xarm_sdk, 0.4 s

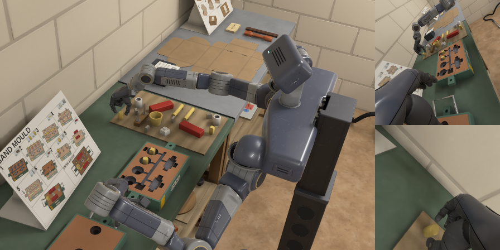R 742 -156 912, 0 0 -100, 99 17 0, 20, tips 15 22 124, 15 72 125, 6 44 74, -10 40 66, -21 39 60. L 391 423 1063, 6 -16 -98, -34 92 -17, 96, tips 15 12 123, 21 -106 124, 4 -106 125, -13 -107 122, -28 -104 102. Base. Camera -111 1221 2109, 29 -74 -61, -91 -41 7
right.set_servo_cartesian([742.5, -156.1, 911.5, -179.8, 0.0, 99.7])
right.set_gripper_position(181)
right.move_thumb(14.6, 22.2, 124.1)
right.move_index(15.4, 71.5, 125.2)
right.move_middle(6.3, 43.7, 73.9)
right.move_ring(-9.6, 40.5, 65.9)
right.move_little(-21.5, 39.5, 59.6)
left.set_servo_cartesian([391.0, 422.8, 1062.9, -170.0, -0.3, -159.7])
left.set_gripper_position(850)
left.move_thumb(15.0, 12.0, 123.1)
left.move_index(21.1, -105.7, 124.2)
left.move_middle(4.0, -106.2, 125.3)
left.move_ring(-12.5, -106.9, 121.5)
left.move_little(-28.1, -104.4, 102.2)
base.move(0.0, 0.0, 0.0)

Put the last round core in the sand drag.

right.set_servo_cartesian([741.7, -156.1, 908.9, -179.8, 0.0, 99.5])
right.set_gripper_position(142)
right.move_thumb(14.6, 25.7, 124.2)
right.move_index(14.4, 68.0, 125.2)
right.move_middle(6.2, 43.9, 74.0)
right.move_ring(-9.6, 40.5, 66.0)
right.move_little(-21.1, 39.4, 59.0)
left.set_servo_cartesian([390.7, 422.7, 1063.0, -170.0, -0.3, -159.7])
base.move(-0.1, 0.0, 0.0)
